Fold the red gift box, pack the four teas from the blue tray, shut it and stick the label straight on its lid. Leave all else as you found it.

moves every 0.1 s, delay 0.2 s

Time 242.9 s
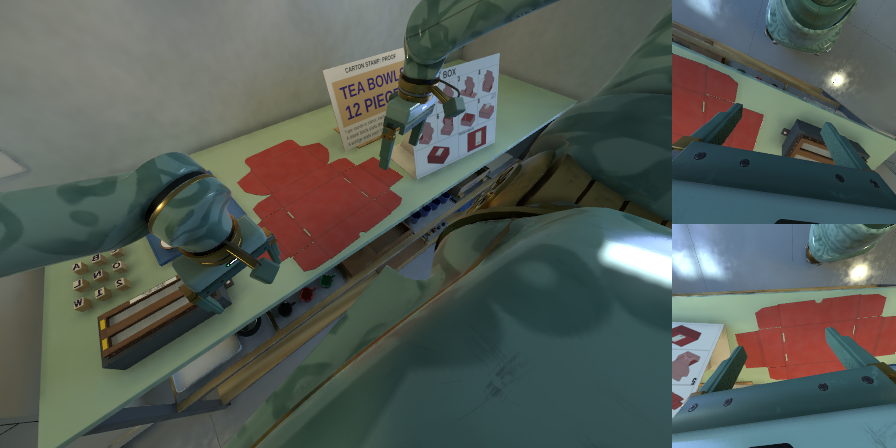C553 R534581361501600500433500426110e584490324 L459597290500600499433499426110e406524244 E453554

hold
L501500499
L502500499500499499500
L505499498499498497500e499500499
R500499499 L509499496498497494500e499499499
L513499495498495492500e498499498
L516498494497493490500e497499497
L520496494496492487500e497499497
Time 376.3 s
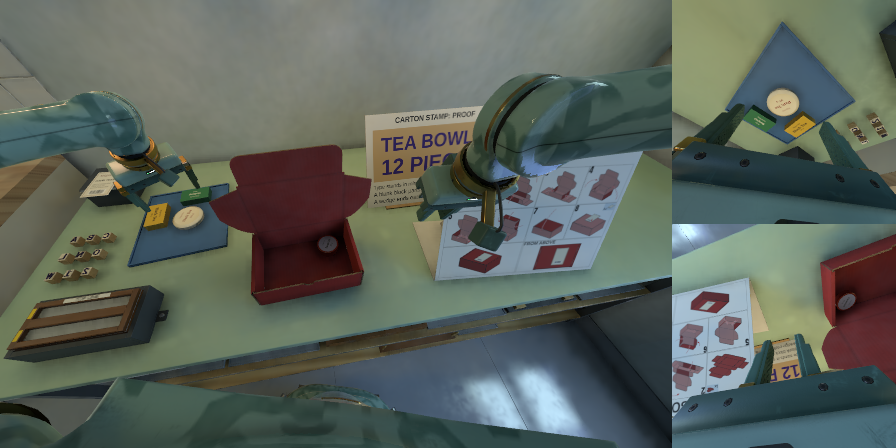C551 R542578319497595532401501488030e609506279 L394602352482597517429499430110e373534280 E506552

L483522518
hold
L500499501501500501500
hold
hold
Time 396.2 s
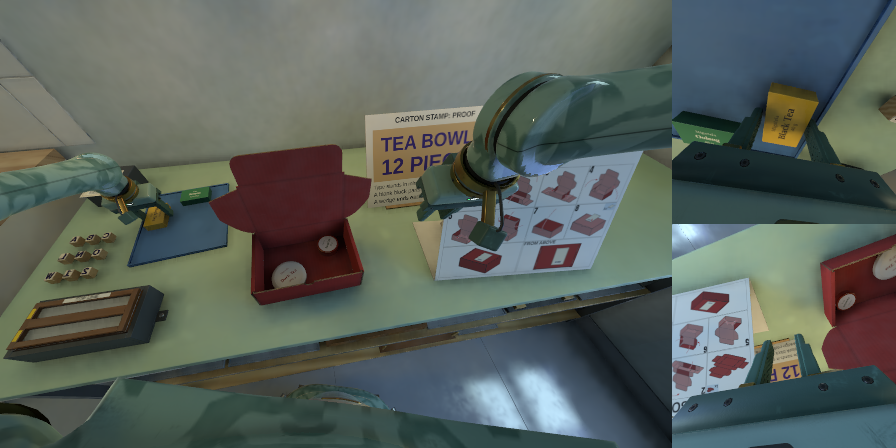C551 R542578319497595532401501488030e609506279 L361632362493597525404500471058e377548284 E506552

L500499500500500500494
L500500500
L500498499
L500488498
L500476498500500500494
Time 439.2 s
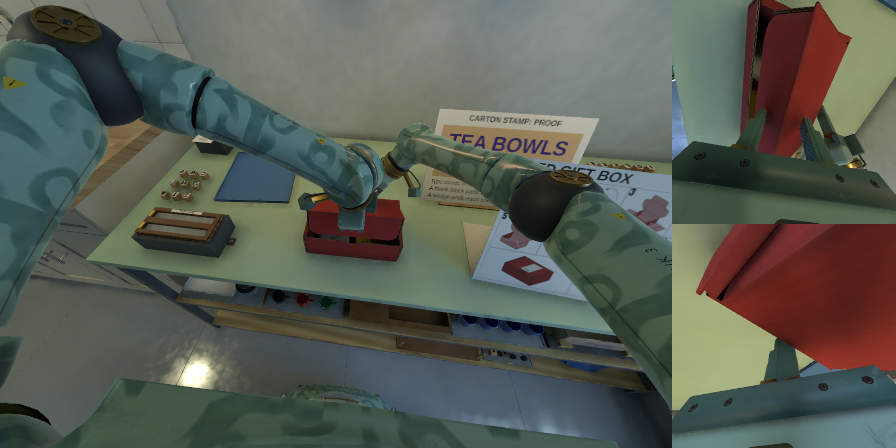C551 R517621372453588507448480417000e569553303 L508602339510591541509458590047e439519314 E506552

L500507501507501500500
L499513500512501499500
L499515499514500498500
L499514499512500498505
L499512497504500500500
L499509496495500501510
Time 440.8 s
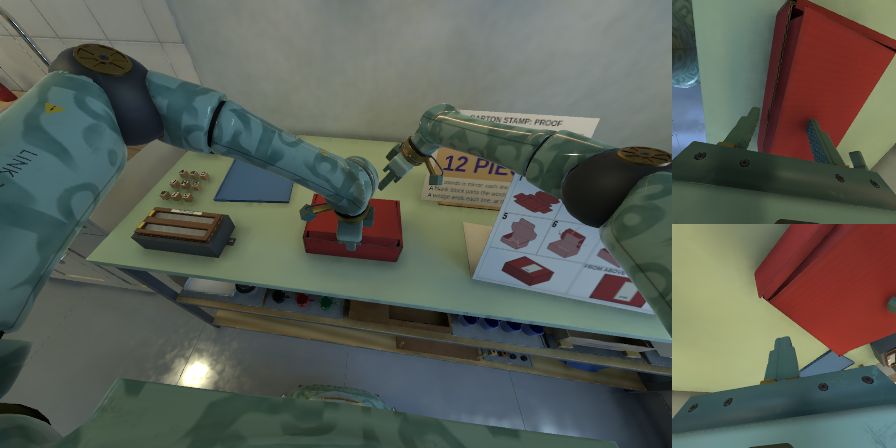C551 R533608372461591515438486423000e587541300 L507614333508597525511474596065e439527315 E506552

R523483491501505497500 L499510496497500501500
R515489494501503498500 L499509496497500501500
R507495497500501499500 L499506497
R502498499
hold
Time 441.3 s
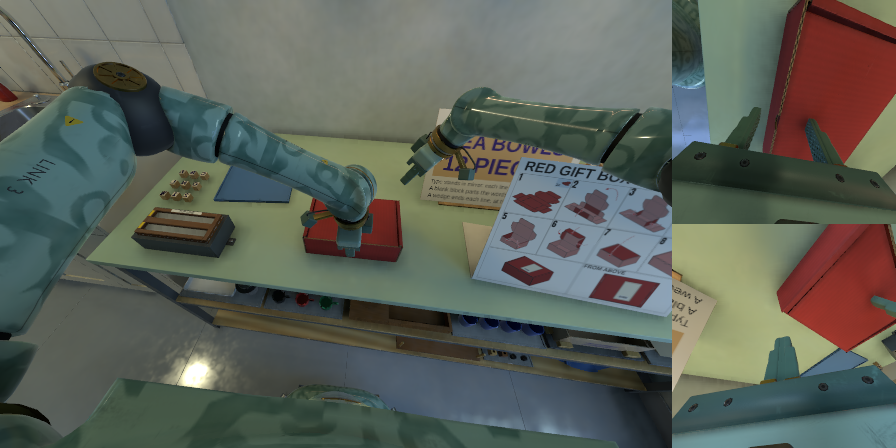C551 R544600368467592520431491428000e597534295 L507618332507598521511478597063e440530315 E506552

hold
R500481500 L500491499e499492499
R500465500 L499479500e496483498
R500471499 L495471505501500499500
R500489498 L488471510504500499500
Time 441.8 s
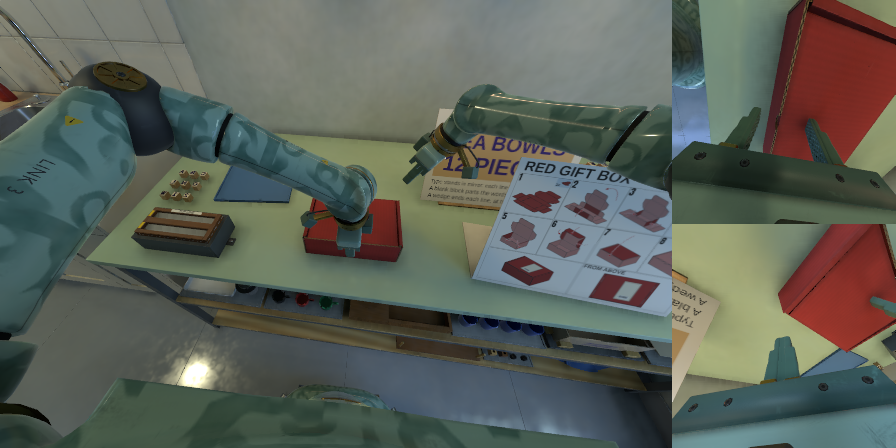C551 R545595368467592520431491428000e597530294 L507616332507598521511479597062e439526315 E506552

L479473521508499500500
L471475528511499500500
L465477532513499499500
L463477533515499499500
L463477534515499500500
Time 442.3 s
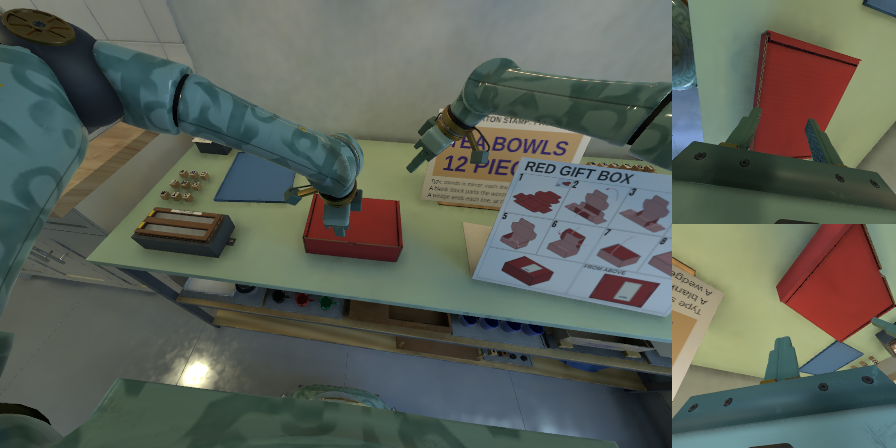C551 R545590368467592520431491428000e597529294 L499603340508595530510469595062e430519313 E506552

R500500500 L463477535515498500497
L463482535515498499500
L462488536515499499494
L462496537515499499500e472510491
L463502538515499499494
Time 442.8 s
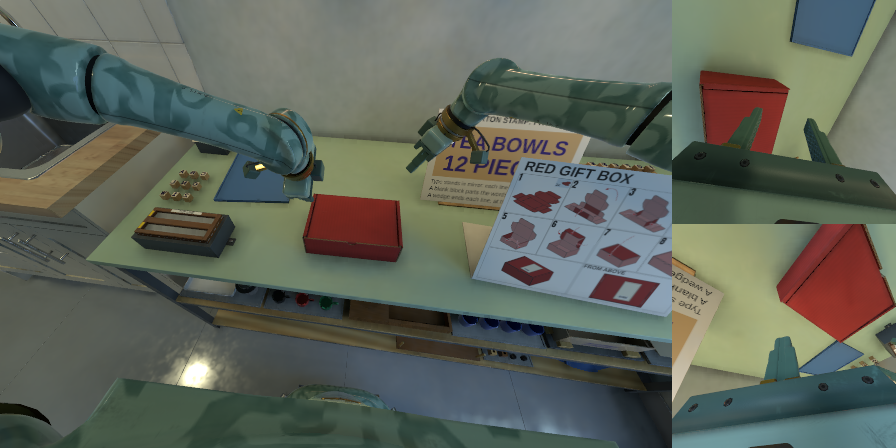C551 R545590368467592520432491428000e597529295 L478592359508582556507443582053e409517307 E506552

L464506538515498499500
L463508538515498499494
L463508538515499499500
L463508538515499499494
L463508538516499499500
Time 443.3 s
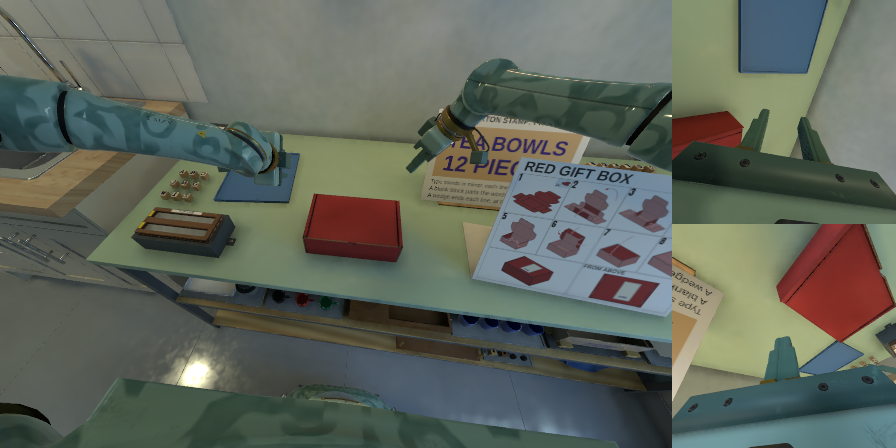C551 R545591368467592520431491428000e597529295 L458594379507565576505424565041e397528303 E506552

L465507535515499499500
L478504522509499499500e496514498
L491501508
L501499500501500500500
L501499499
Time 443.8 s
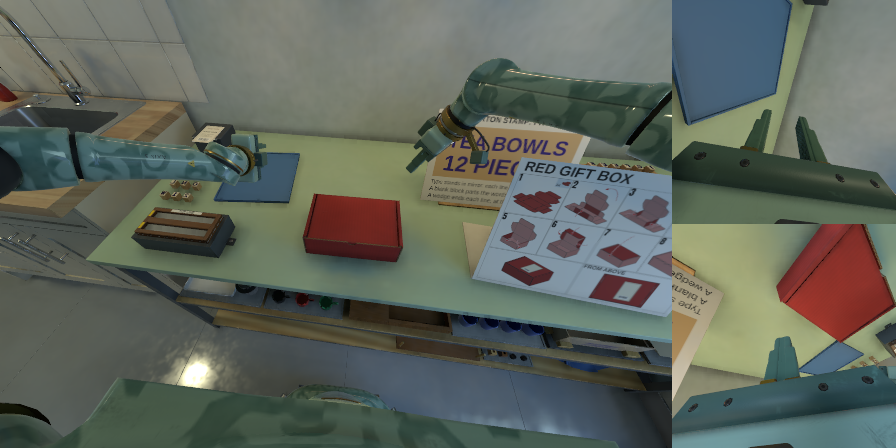C551 R545590368467592520431491428000e598529294 L443597394507548587504412548035e394537301 E506552

hold
B501505500
B503514499
B506525497
R497499500500500499500 B510535495
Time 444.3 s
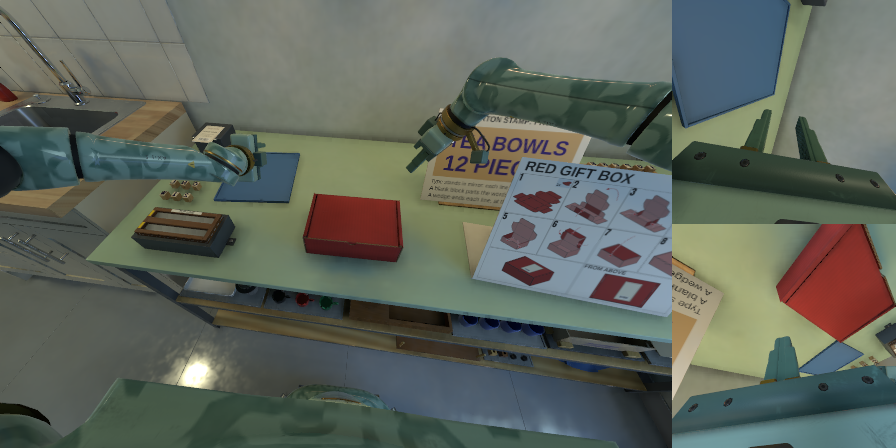C551 R544590368467592520432491428000e596529295 L442597394506547588504412547035e392537302 E506552

B512544494
B514552493
B516559493
B517564492
B518567492
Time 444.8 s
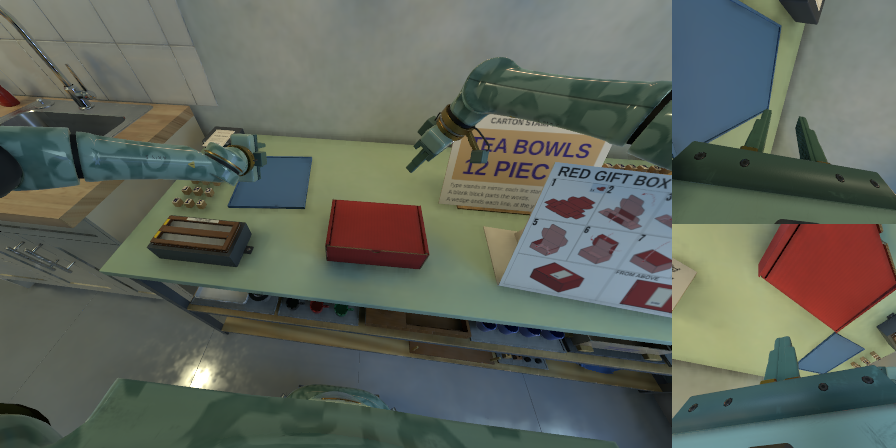C551 R544590368468592520431492428000e594529296 L442597394506547588504412547035e390537303 E506552

B519569492
B518567492
B517566492
B517562492
B516557493
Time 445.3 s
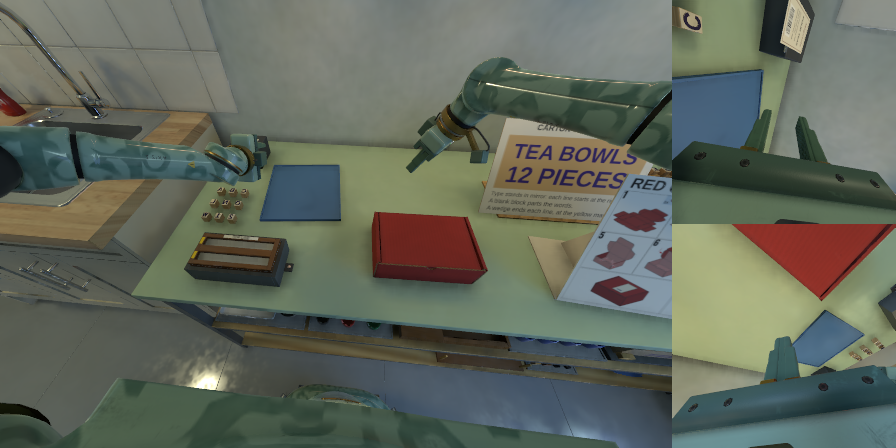C551 R545590368468593520431492428000e595529295 L443597394507548588504412547035e391536302 E506552

L500500500 B513550494
B511542495
B509532496
B506522497
B503511499
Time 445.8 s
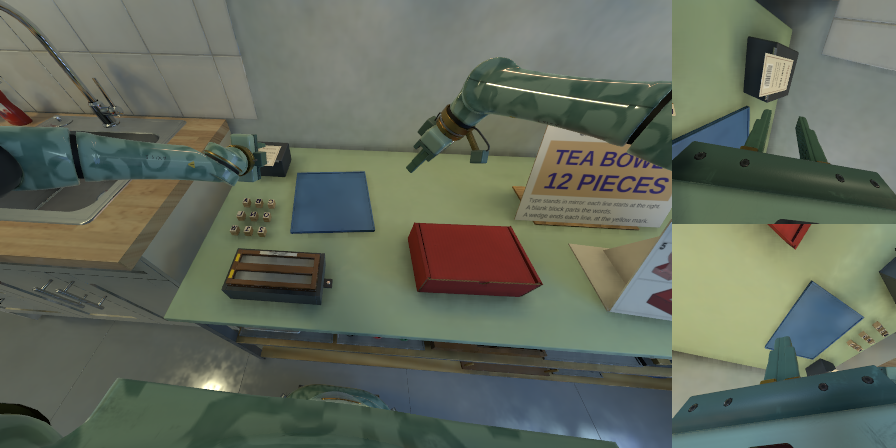C551 R545590368468593520431492428000e598529294 L443597394507548588503412547035e394537301 E506552

hold
hold
hold
hold
hold
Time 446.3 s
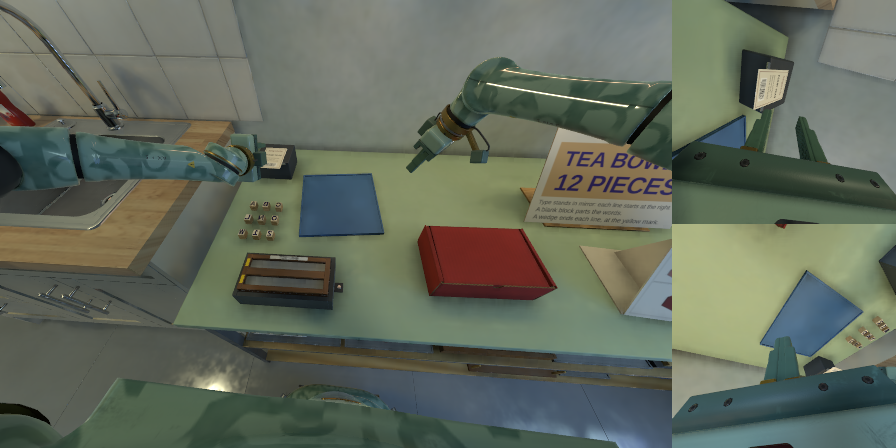C551 R545590368468593520431492428000e597529295 L442597394507547588504412547035e393537301 E506552

hold
L498512500506500499500
L496525501511500499500
L494533500514499499500
L495530501514499499500
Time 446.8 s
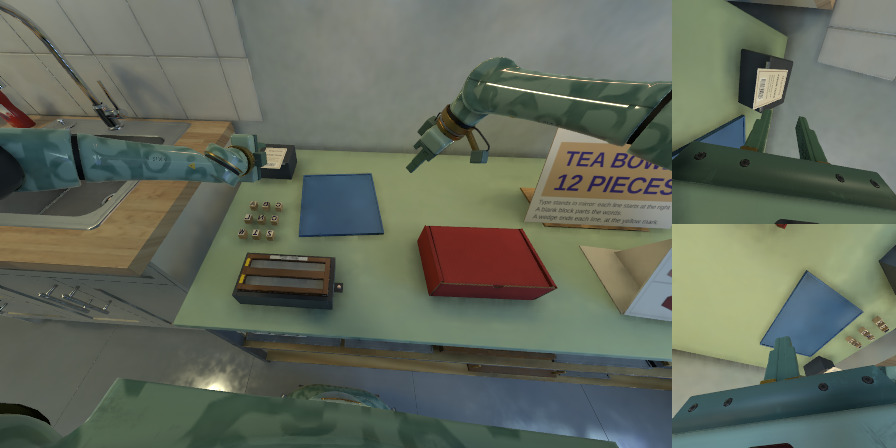C551 R545590368468593520431492428000e597529295 L442601395507543590503410543035e393543301 E506552

L497525504511500499500
L499517510507500499497
L500511516e516510507
L502508519501500500500
L502505520
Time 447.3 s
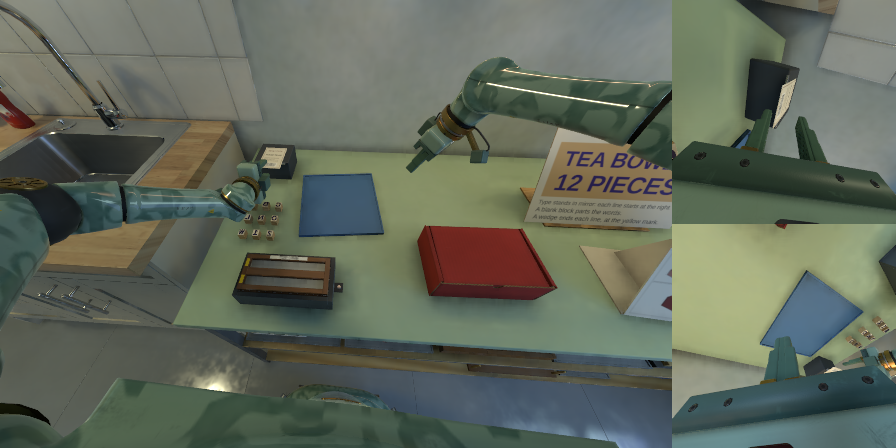C551 R545590368468593520431492428000e597529295 L440613397507527596502404527032e397557300 E506552

L502505518
L501502511
L500500504500500500497
hold
L500499499500500500471
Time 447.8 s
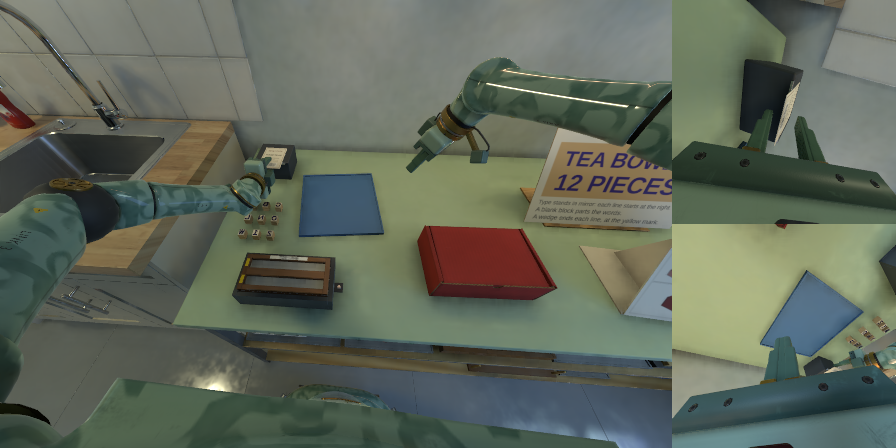C551 R545590368468593520431492428000e597529294 L441616406507526596502403526031e405560304 E506552

L500500499
hold
hold
hold
L500501495
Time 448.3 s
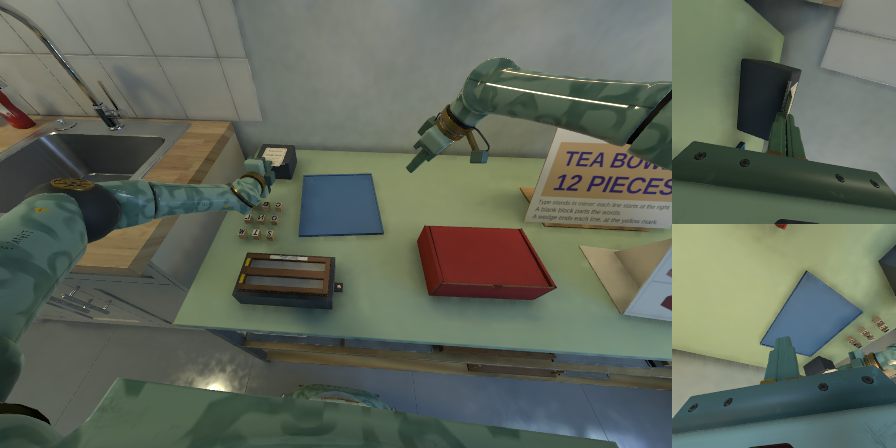C551 R545590368468593520431492428000e597529295 L441615407507525597502403525000e405560304 E506552

L499499491
L499496486
L499493479
L498489475
L498488477e481488492
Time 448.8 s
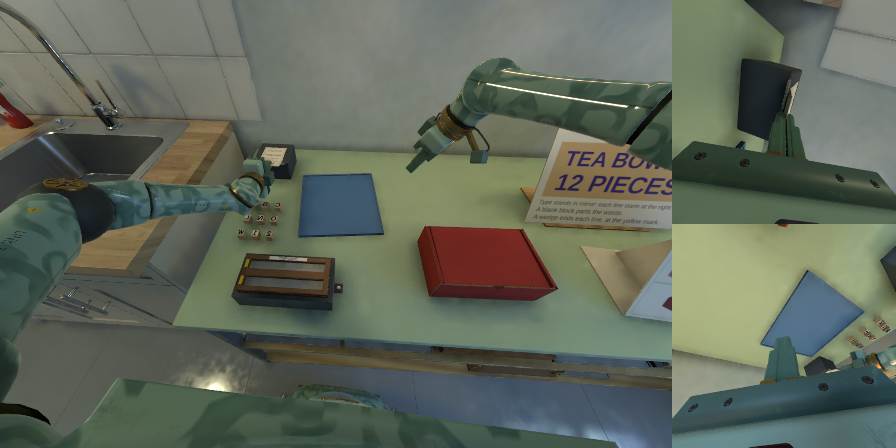C551 R545591368468593520431491428000e597529294 L441615404507525596502403525000e403559302 E506552

L498486477
L498482475
L498478471
L498475470
L497474470
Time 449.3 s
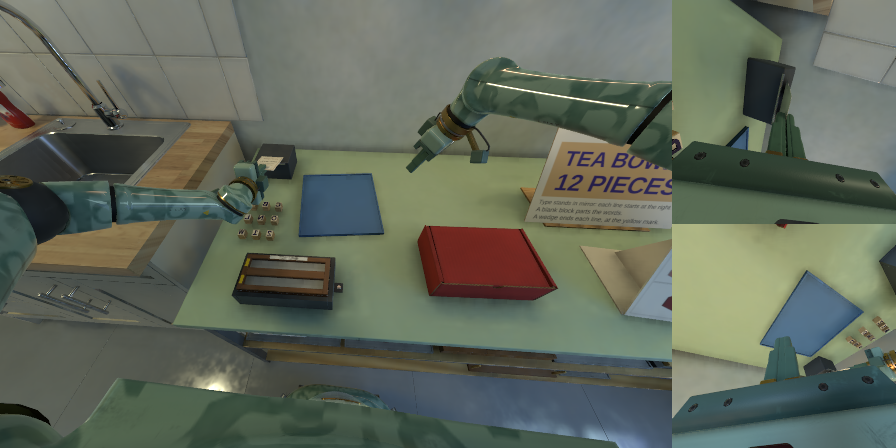C551 R545590368468593520431491428000e597529294 L440608392507526596502404526000e392554298 E506552

L497475471e481486485
L499483481
hold
hold
hold
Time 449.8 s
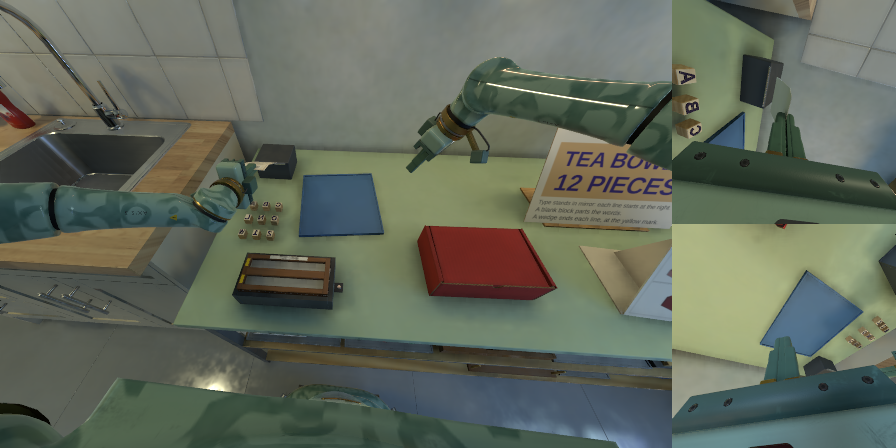C551 R545590368468593520431492428000e597529295 L439597378507526596502404526000e382548291 E506552

hold
B499497501
B497490501
B495481502
B494473503
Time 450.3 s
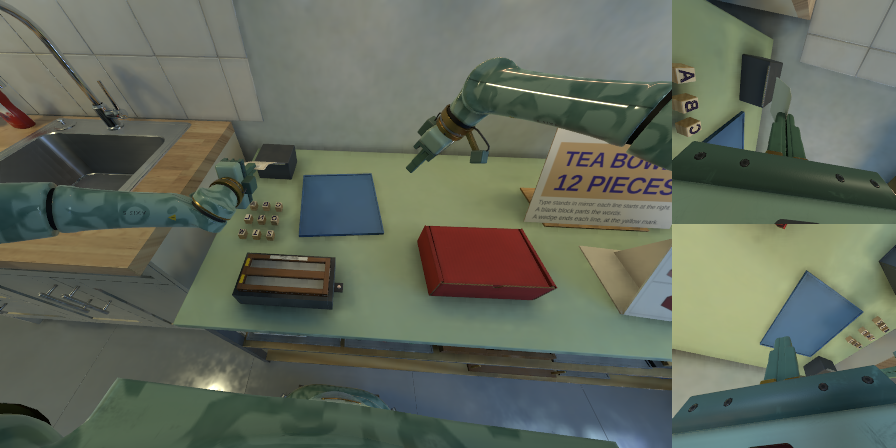C551 R545590368468593520431492428000e599529294 L439597378507526596502403526000e384548290 E506552

B492466504
B490460504
B489455505
B488449505
B487445505
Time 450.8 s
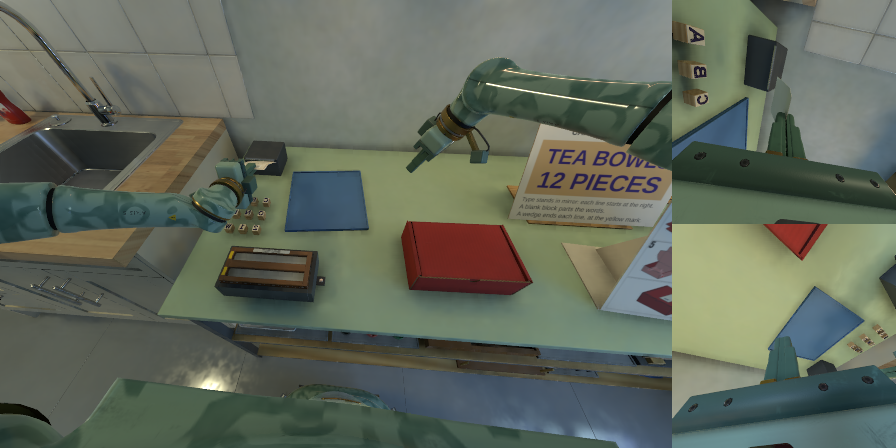C551 R545590368468593520431492428000e598529294 L439597378507526596502403526000e383548290 E506552

B486444506
B486442506
B486441506
B486443506
B486445506
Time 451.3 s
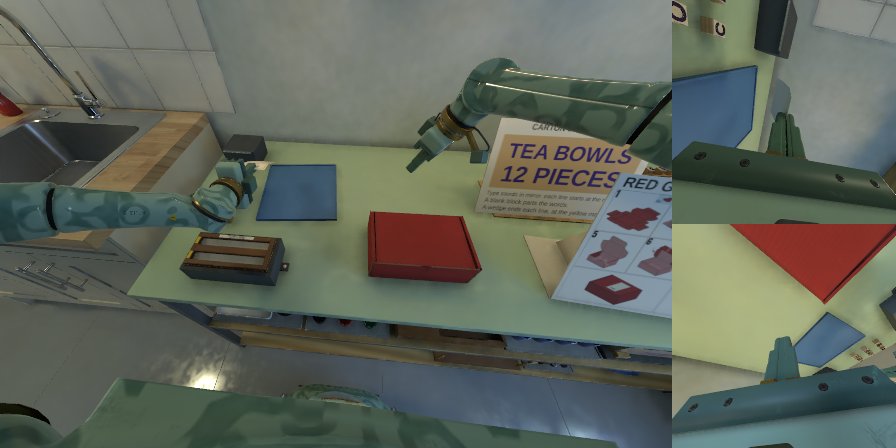C551 R545590368468593520431492428000e600529294 L439597378507526596502403526000e385548290 E506552

B487449506
B489453505
B490458504
B491464504
B493472503
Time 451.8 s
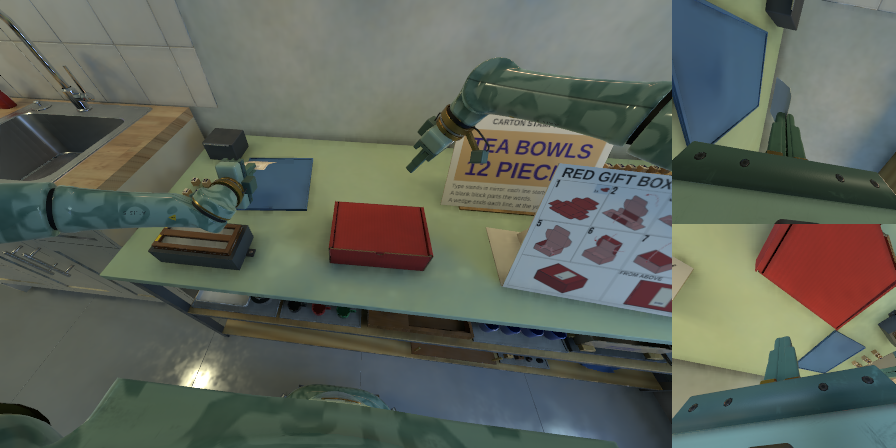C551 R545590368468593520431492428000e599529294 L439597378507526596502403526000e384548290 E506552

B495479502
B497487501
hold
hold
hold
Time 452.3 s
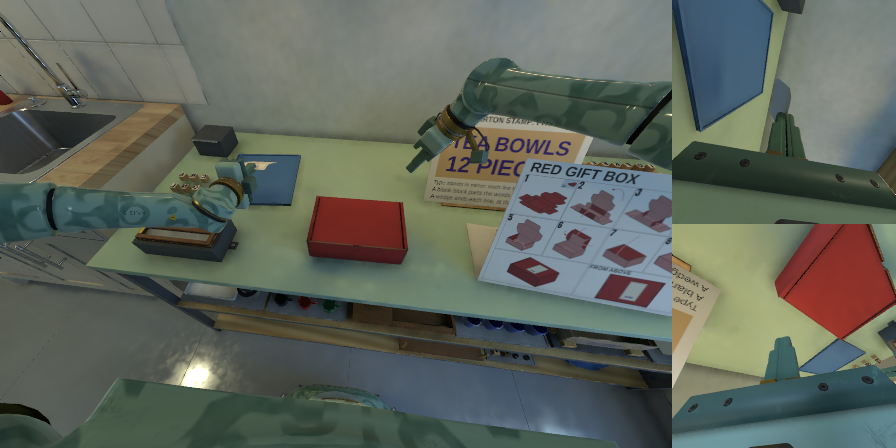C551 R544590368468592520431492428000e597529295 L439597378507526596502403526000e382548291 E506552

hold
hold
R496500496501500499500 L518499488
R492500493501499498500 L535500476499500500500
R491501492502499498500 L544500470
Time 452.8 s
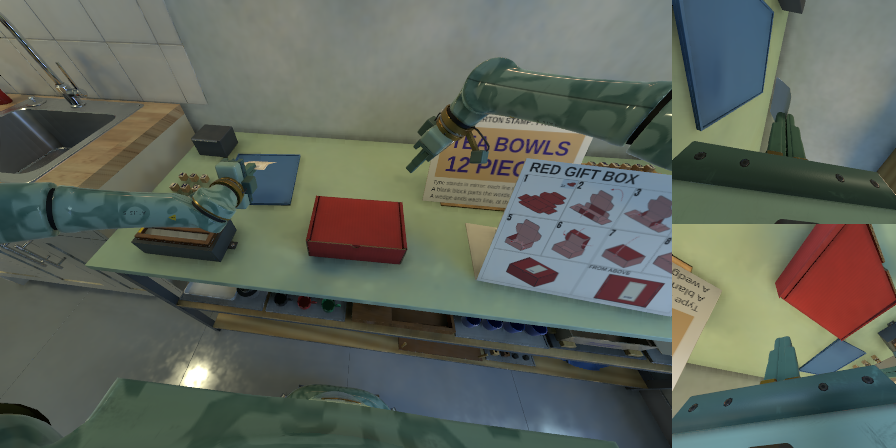C551 R544590368468593520431492428000e597529294 L439597378506526596502403526000e383548291 E506552

R491501492502499498500 L545500470499501500500e521512515
R491501492502499498500 L544501470e524513516
R490500492502499498500 L544500471e527517516
R491500492502499498500 L544500471499500500500e529522514
R491500492501498497500 L544500471e532524512
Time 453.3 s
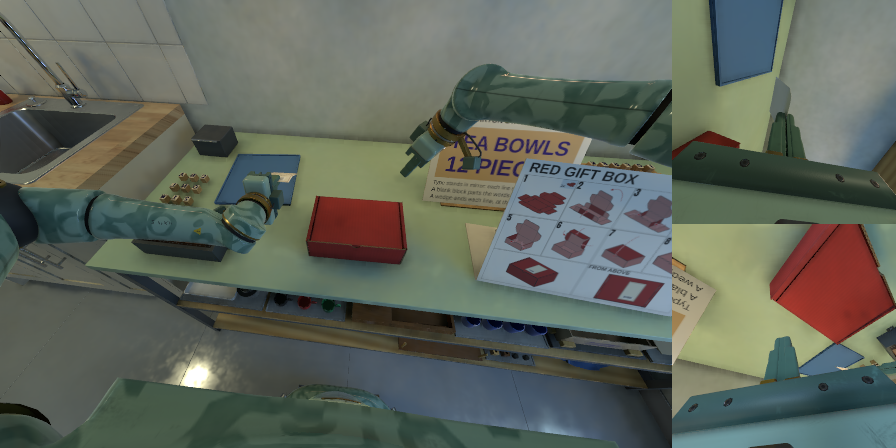C551 R540591364471593523433497426000e598527294 L462597363508528596502404528000e394556299 E506552

R491501492501498497500 L543500471e535525510
R490501492502499498500 L543500471500501500500e537527508
R490501492502499498500 L544500470499501500500e539529505
R491501492502499498500 L544500470e542530501
R490500492502499498500 L544500471e545529497
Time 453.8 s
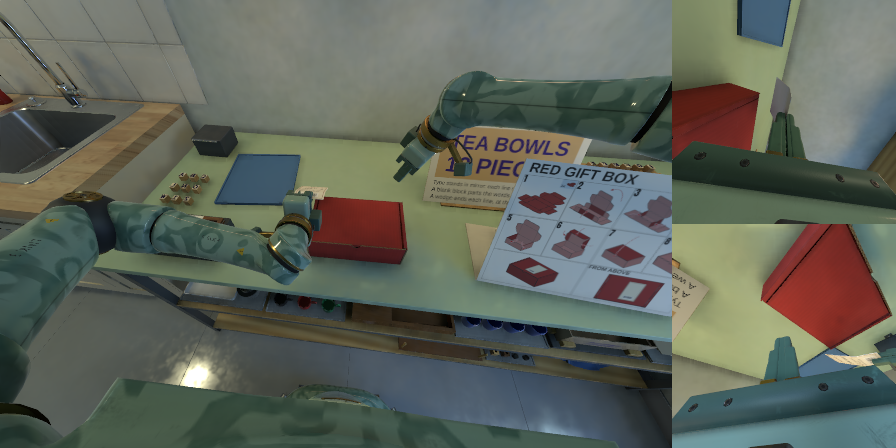C551 R535591360474593525434502425000e597524294 L485597349508529595503404529000e412569304 E506552

R490500491501499498500 L544500471500500500500e546529493
R490500492501499497500 L544500470499501500500e547528490
R492501492502499498500 L541500472e543524488
R494501495501499499500 L525500482e528514491
L510499493
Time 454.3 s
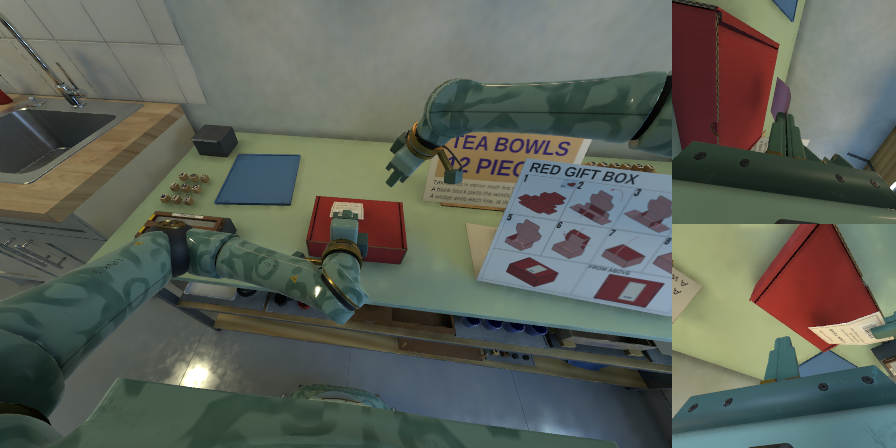C551 R530592356478594527436506424000e595522295 L506598335509530595503405530000e431581301 E506552

R499499499
hold
L499502500
L499511505499500500500
R498501500500500499500 L499521510
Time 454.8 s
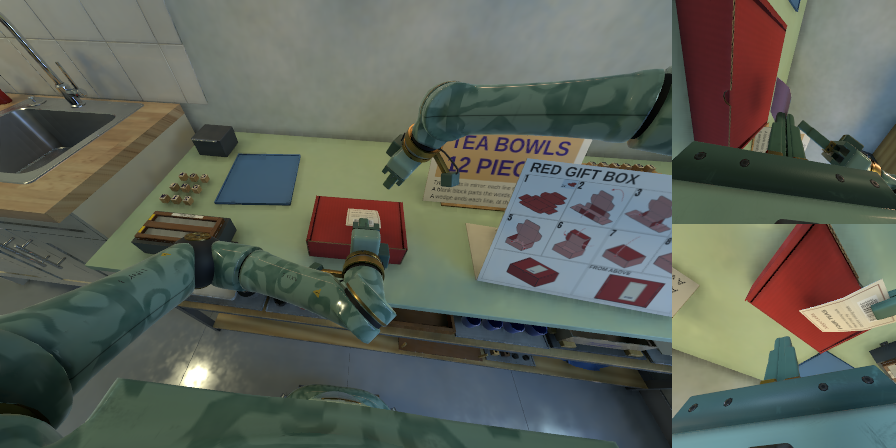C551 R529592355478594527436507423000e594522295 L513598331509531595503405530000e438585299 E506552

R492508503500499497500 L500525511498500500500
R485516505501497496500 L500524510e499494504
R481520505501496495500 L500521508498501500500
R480521506501496494500 L500516507
R480521506500497494500 L500510504
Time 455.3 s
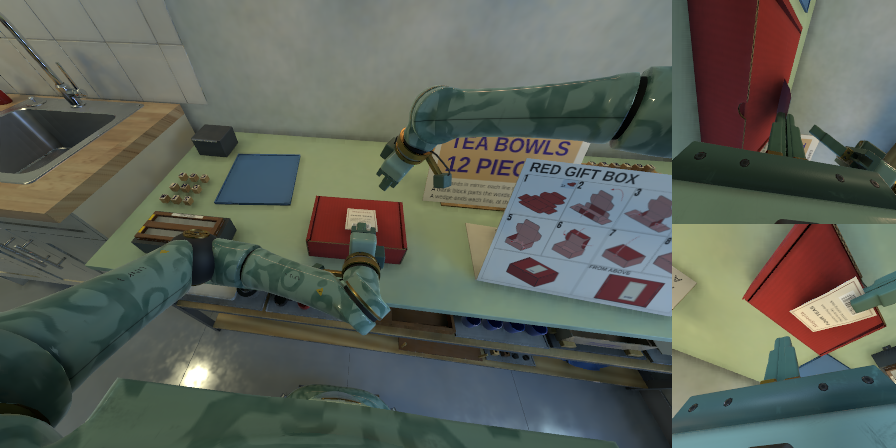C551 R525597356481594527439510422000e588524298 L513609336509532594503405532000e438583301 E506552

R481522505500497495500 L500505501499500500500
R486523503501498496500
R491522502
R496520501501499499500
R499516500
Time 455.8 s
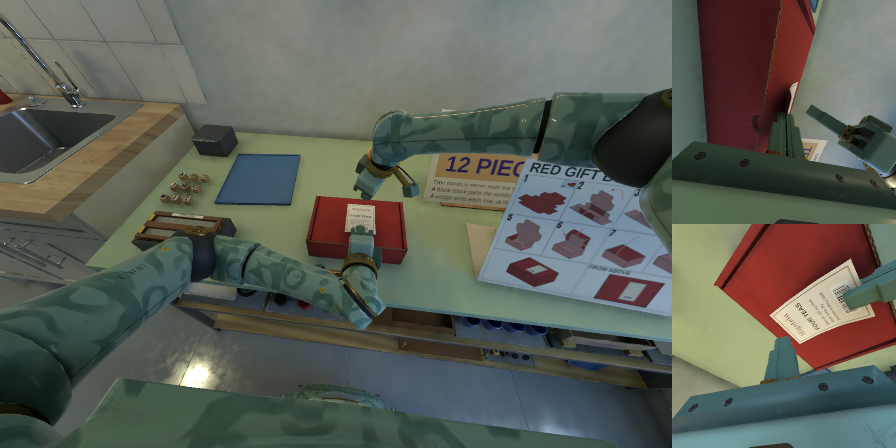C551 R516609359489596527444516419000e576531303 L513613337510534594503406534000e438582301 E506552

R500512500
R500509500
R500505500
hold
hold
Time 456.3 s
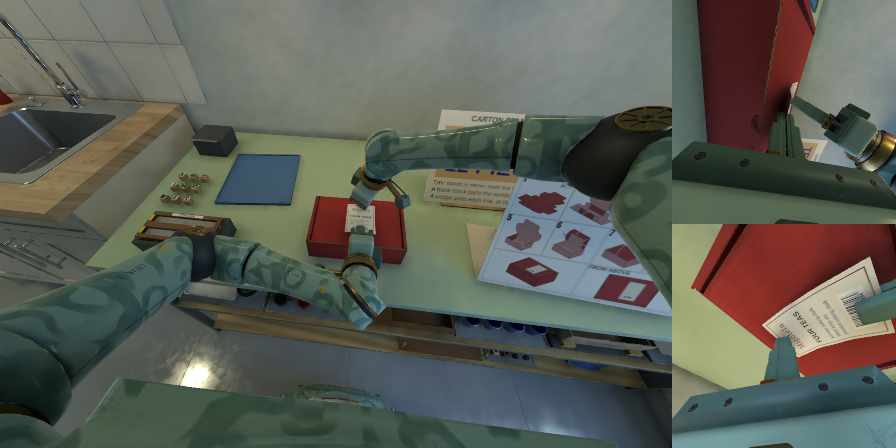C551 R515615360489595527445517418000e574535304 L513613338509534594503406534000e438582301 E506552

L500500499500500500510
hold
hold
hold
L500498496
